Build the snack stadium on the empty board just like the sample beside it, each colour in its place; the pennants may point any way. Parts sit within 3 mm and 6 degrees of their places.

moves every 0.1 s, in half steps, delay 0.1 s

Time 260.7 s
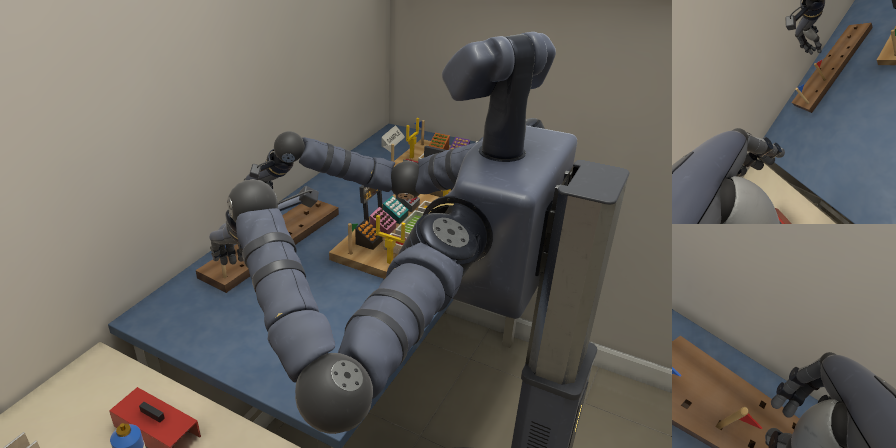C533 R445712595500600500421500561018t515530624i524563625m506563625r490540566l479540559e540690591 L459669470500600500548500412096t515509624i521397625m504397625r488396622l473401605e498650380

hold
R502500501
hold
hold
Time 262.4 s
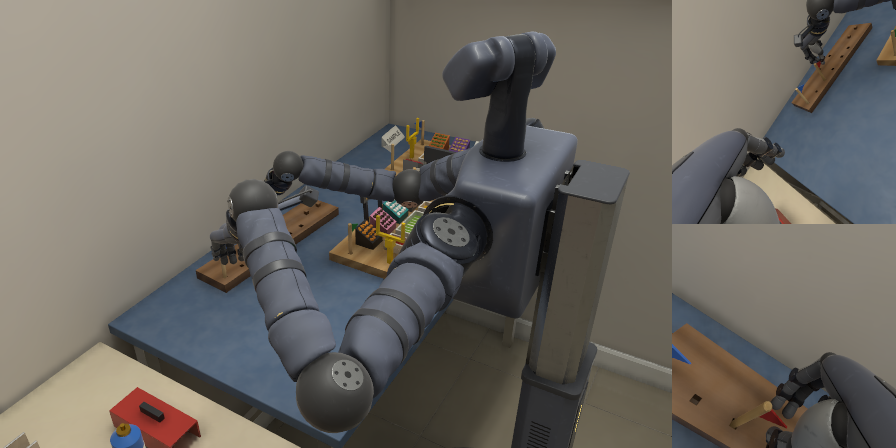C533 R445722596500600500421500561012t515534624i524561625m506560625r490540566l479540559e543694589 L459669470500600500548500412096t515509624i521397625m504397625r488396622l473401605e498650380

Rt500505500i500496500m500495500
Ri500496500m500495500
Rt500505500i500496500m500495500
Rt500505500i500496500m500496500
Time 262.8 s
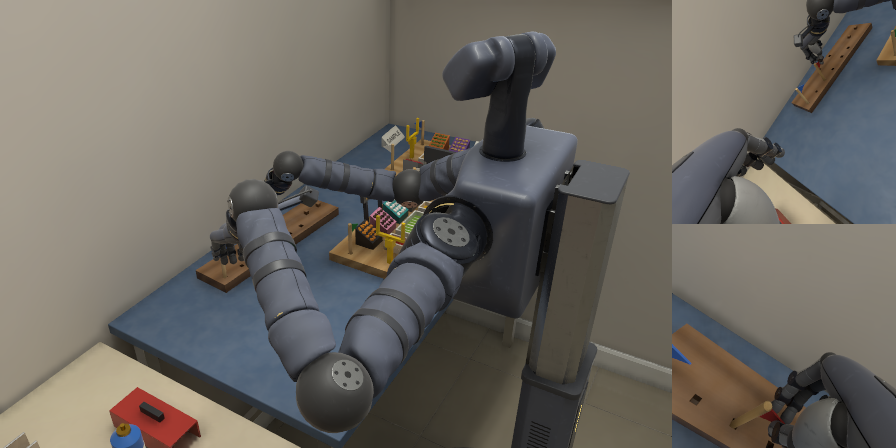C533 R445722596500600500421500561001t515539625i524556625m506554625r490540566l479540559e543694589 L459669470500600500548500412096t515509624i521397625m504397625r488396622l473401605e498650380

Rt501500500i500496500m501500500
Rt501506498i499499499m500498498
Rt501514495i499496498m500494497r500500498l500500498
Rt502522491i498493497m499490495r500500497
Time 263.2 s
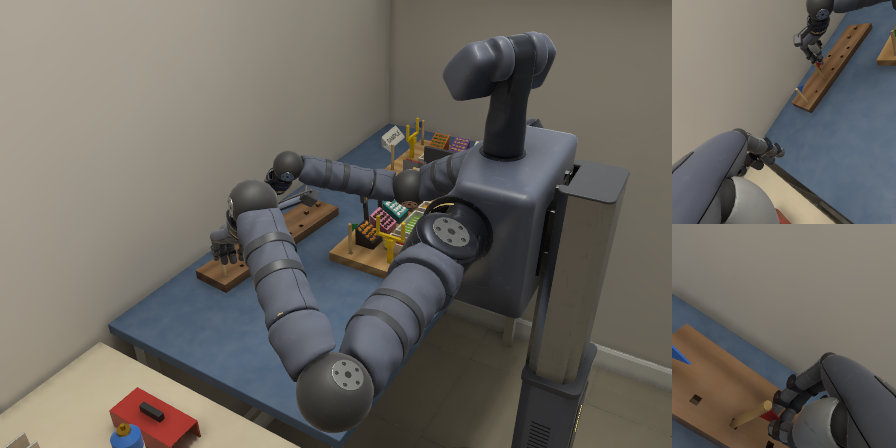C533 R445722596500600500421500561000t515540625i524554625m506553625r490540566l479540559e543694589 L459669470500600500548500412096t515509624i521397625m504397625r488396622l473401605e498650380

Rt502522490i498491496m499489494l501500497
Rt502521491i498490496r500500497
Rr500500497l501501498
Rl500500498
